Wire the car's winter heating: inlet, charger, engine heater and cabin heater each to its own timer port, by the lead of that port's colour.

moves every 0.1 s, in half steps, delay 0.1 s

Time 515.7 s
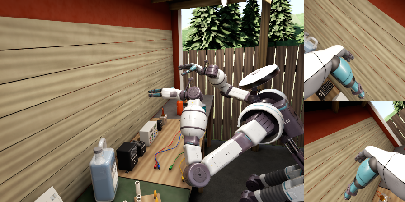C516 R558559676402520501496475597119t521486652i530630654m506630655e671621723 L509579580457521588590514541119t521513652i530370654m506370654e545663474

hold
R500498500e493508498 L500496500
R502490499e476522490 L502490499e497504518
R502480499e464530483 L502480499e496504532
R500470500e461524478 L500470500e498498536
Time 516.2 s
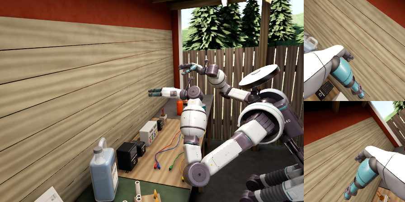C516 R558558676402520501495475597119t521486652i530630654m506630655e670623723 L509577579457521588590514541119t521513652i530370654m506370654e545663475

R500462500e462514475 L499460498e500484531
R501454498e463504473 L502454499e500476531
R501444498e463496471 L502446499e498468532
R499438498e458490470 L500440500e495462535
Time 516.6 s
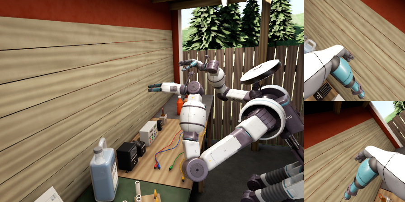C516 R559549676402520500495475597119t521486652i530630654m506630655e662626718 L509569579457521588590514541119t521513652i530370654m506370654e544660482

R500440500e462484469 L500438500e495460533
R500448500e474482474 L500446500501500502500e499462525
R500452500e481480478 L500452500e501466520
R500454500e482478480 L502454499e503466518
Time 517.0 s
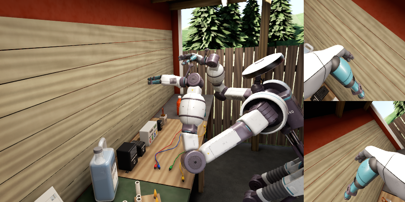C516 R559538676402520500495475597119t521486652i530630654m506630655e655623712 L509557579457521588590514541119t521513652i530370654m506370654e544652488

R500454500e486476481 L501454498e502464516
R500454500501500502500e486474481 L500454500e502464516
R500454500e486474481 L500456500e502464516
R502454499e486474481 L500456500e502464516
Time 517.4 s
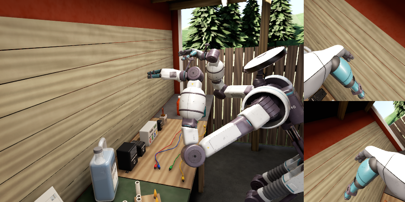C516 R559528676402519500495475597119t521486652i530630654m506630655e652618708 L509548579457521588590515541119t521513652i530370654m506370654e544645492

R501458498e488474480 L502456499e504466515
R502452499e488470478 L501452498e505462517
R501454498e490470478 L502452499e508462514
R501452498e492468477 L500452500e510460514
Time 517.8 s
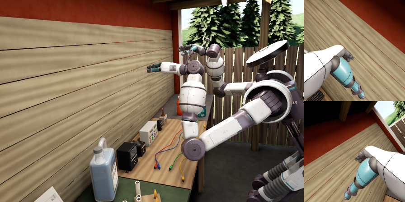C516 R559519676402519500495474597119t521486652i530630654m506630655e649612704 L510538579457520588590515541119t521513652i530370654m506370654e545637495

R502452499502502501500e494468477 L502450499e512460513
R502446499e493466473 L502448499e511458516
R500450500e494466472 L502450499e513460515
R501450498e494464472 L500450500502500499500e515460517
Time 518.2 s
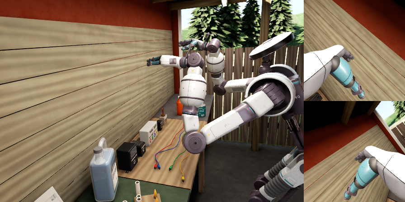C516 R560508675402518501496473596119t521486652i530630654m506630655e648606699 L510528579457520588590515541119t521513652i530370654m506370654e547629498

R502456499e498468471 L499454498e518464514
R502454499e497468468 L500454500e519464516
R500456500e501472465 L502456499e521464515
R500458500e499472461 L502456499e524464518
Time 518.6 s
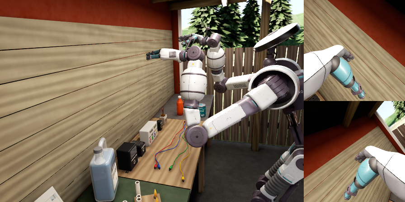C516 R560499675402518501496473596119t521486652i530630654m506630655e647599694 L510518579457519588590514541119t521513652i530370654m506370654e550621501

R498462501e503476458 L500462500e529470521
R496470501499500498500e506482453 L496468501e533474520
R495480504e511488451 L495480504498498499500e540480516
R493494506498500499500e501502452 L493492504e533492520
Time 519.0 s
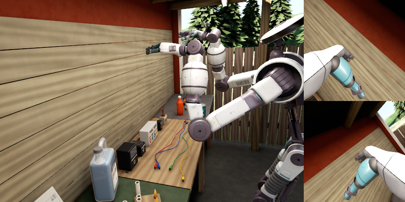C516 R560491675402519501495474596119t521486652i530630654m506630655e648594685 L510511579457520588590514541119t521513652i530370654m506370654e555615505

R491506507498502499500e490514457 L493504506e522504525
R491514507e484520471 L493512506499500498500e508512523
R494502502
hold
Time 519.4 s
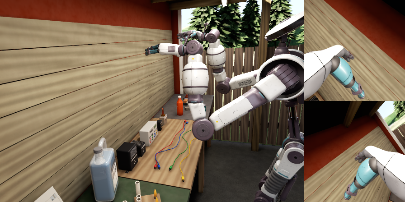C516 R558493677402520501496475597119t521486652i530630654m506630655e647597677 L508512580457521588590514541119t521514652i530370654m506370654e561616509

R503492497500500500500
hold
hold
Li498500500m500510500
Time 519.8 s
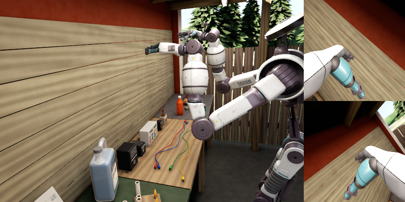C516 R558492676402520501496475597119t521486652i530630654m506630655e647596677 L509511580457521588590514541119t521514652i530370654m506370654e560615509

Li496500500m500537493
Li493500499m501564468
Li494500499m502559450
Lm503534450
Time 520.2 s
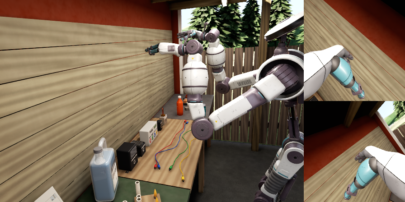C516 R558492677402520501496475597119t521486652i530630654m506630655e647596677 L508512580457521588590514541095t521514652i524371653m506425634e560615509

hold
hold
Lm500500496
Lm500500498
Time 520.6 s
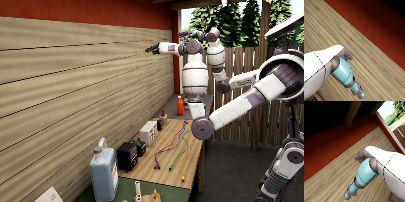C516 R558492676402520501496475597119t521486652i530630654m506630655e647596677 L509512580457521588590514541085t521514652i522371653m508446594e560615509

hold
hold
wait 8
L499518504499504498500t500497501i499510502
L496538509499506498500t500494501i499513502
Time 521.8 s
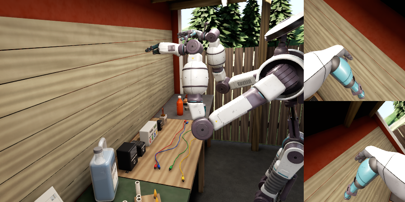C516 R558492676402520501496475597119t521486652i530630654m506630655e647596677 L509511580457521588590514541085t521514652i522371653m508446593e560615509

L494566516501510498500t500491501i500514501
L495584520503514497500t500490500i500512500
L500602521503518495500t500490500i500511500e564582476
L503610520503518495500t500490500i500510497e570582468
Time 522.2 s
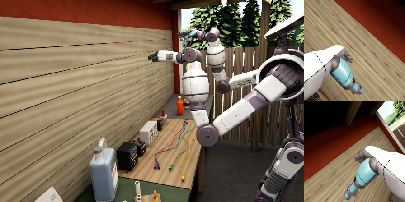C516 R558492677402520501496475597119t521486652i530630654m506630655e647596677 L508526583465521591593511534064t522502653i521390654m508446593e567625508

L508614514503518495500t500490500i501510491
L512616513503518495500t500490500i502510486
L519612507503518495500t500490495i503509485
L522612506503518495500t501489487i502509490
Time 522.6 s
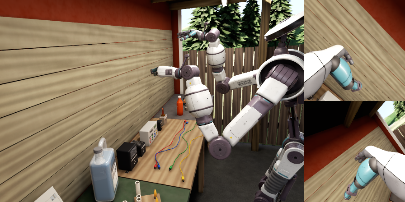C516 R558492676402520501496475597119t521486652i530630654m506630655e646596677 L511548587477521595597508522044t522490653i523405642m508446593e582641501

L528612503503518495500t502490483i502509495
L533612499503520495500t501491485i501509499
L538610494503520495500t501492492i501505500
L539606491503518495500t500491497i500505500
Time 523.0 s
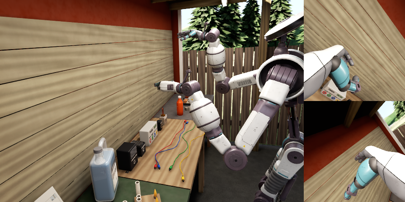C516 R558492677402520501496475597119t521486652i530630654m506630655e646596677 L517571587490519598600504509025t524476635i526416635m508446593e600654493

L539598489503516495500t500491499
L539584491503514495500i500503500
L529562492501510496500t500498500
L521542494499508498500t500499500
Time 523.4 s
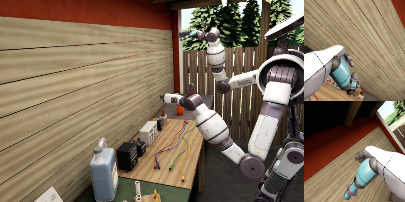C516 R558492676402520501496475597119t521486652i530630654m506630655e646596677 L525589585501517598600501499013t524466633i526420635m508446593e618660483

L510522497t500498500
Lt501500500i500501500
Lt501498499i501503499m500500498
Lt500498500i500499500m500500501
L500500500i500499500m500500501
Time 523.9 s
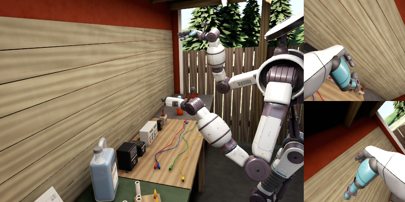C516 R558492676402520501496475597119t521486652i530630654m506630655e646596677 L527593584503518598600500496011t524465633i526421635m508446592e622661479

B500499500
B501497500
B502493500
B504489500
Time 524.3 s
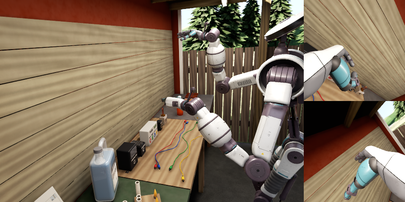C516 R558492677402520501496475597119t521486652i530630654m506630655e647596677 L528593585503518598600500496010t524464633i526420635m508446593e622661479

B505485499
B506481499
B506477499
B507474500
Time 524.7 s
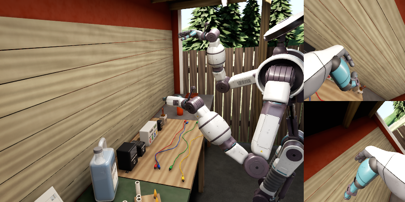C516 R560492684402520501496475597119t521486652i530630654m506630655e649596683 L530593592504518598600500496010t524464633i526420635m508446593e624661485

B509471499
R502500501 B510468499
B510466499
B511464499
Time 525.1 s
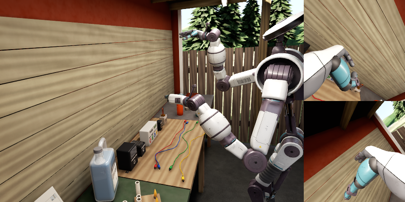C516 R565492695402520501496475597119t521486652i530630654m506630655e653596694 L534593603504518598600500496010t524464633i526420635m508446593e628661496

B512462499
B512460499
B512459499
B512458499
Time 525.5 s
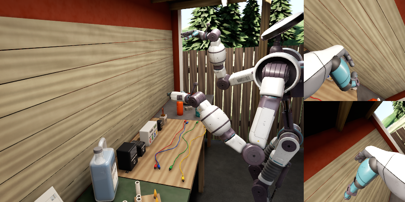C516 R571492711402520501496475597119t521486652i530630654m506630655e658596709 L539593619504518598600500496010t524464633i526420635m508446593e633661511

B513458499
B513458499
B513458499
B512459499
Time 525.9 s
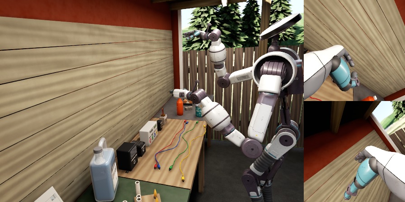C516 R577492728402520502497475597119t521486652i530630654m506630655e665596726 L545593637504518598600500495010t524464633i526420635m508446593e639661528

B512460499
B511462499
B511463499
B510465499
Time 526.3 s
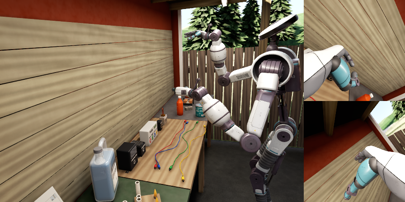C516 R583492744402520502497475597119t521486652i530630654m506630655e671596742 L551593653505518598600500495010t524464633i526420635m508446593e644661544

B510468499
B509471499
B508474499
B507477499
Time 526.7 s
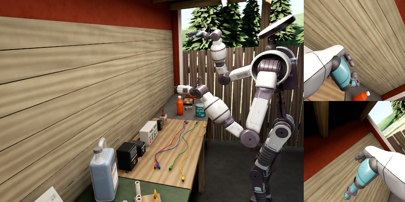C516 R588492757402520502497475597119t521486652i530630654m506630655e676596755 L556593666505518598600500495010t524464633i526420635m508446593e649661557

B506480500
B504484500
B503488500
B502492499
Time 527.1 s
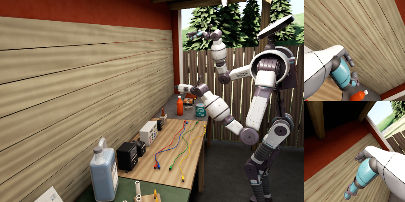C516 R591492765402520502497475597119t521486652i530630654m506630655e679596763 L559593673505518598600500495010t524464633i526420635m508446593e652661565

hold
hold
hold
hold
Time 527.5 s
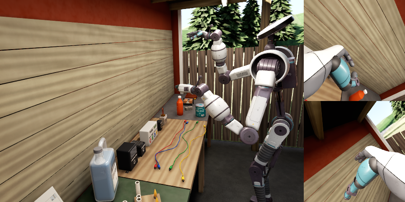C516 R592492766402520502497475597119t521486652i530630654m506630655e680596765 L559593675505518598600500495010t524464633i526420635m508446593e652661568

hold
hold
hold
hold
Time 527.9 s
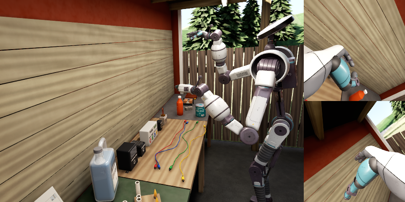C516 R592492766402520502497475597119t521486652i530630654m506630655e680596765 L559593675505518598600500495010t524464633i526420635m508446593e652661567

hold
L508514500496500499500
L519532501490498501500
L532554504484496500500
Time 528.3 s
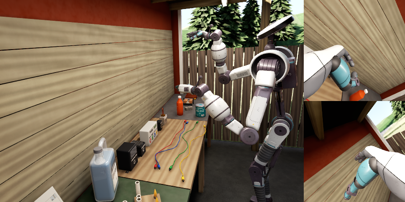C516 R591492766402520502497475597119t521486652i530630654m506630655e680596765 L560595674505520598600500495010t524464633i526420635m508446593e653661567

L543568505479496500500
L551582504475496499500
L555590503472496497500
L555594505472496497500
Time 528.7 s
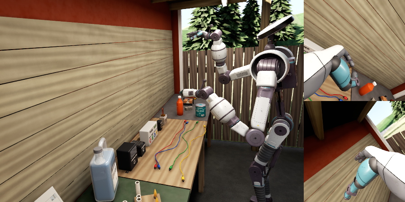C516 R592492766402520502497475597119t521486652i530630654m506630655e680596765 L569610675502534594600499498010t524464633i526420635m508446593e662663564

L555594505470496498500
L556594507471496500500
L556594507471496500500
L558594507470496498500
